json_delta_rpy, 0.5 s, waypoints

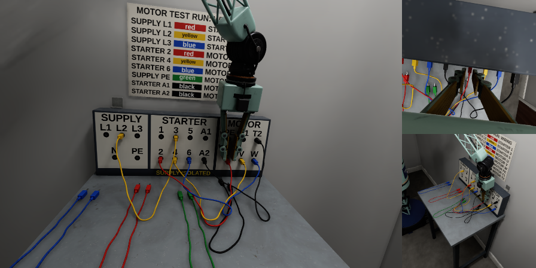R 825 -532 109, 14 6 -99, 41 -91 0, 22. Base. Camera 155 -617 337, 93 27 -24, 29 -95 7

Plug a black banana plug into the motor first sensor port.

{"arm": {"position": {"x": -53.2, "y": 3.0, "z": -25.2}, "rotation": {"roll": -0.1, "pitch": 0.5, "yaw": -1.8}, "grip": 0.00}, "base": {"forward": 0.1, "left": 0.0, "turn_left": 0.0}}
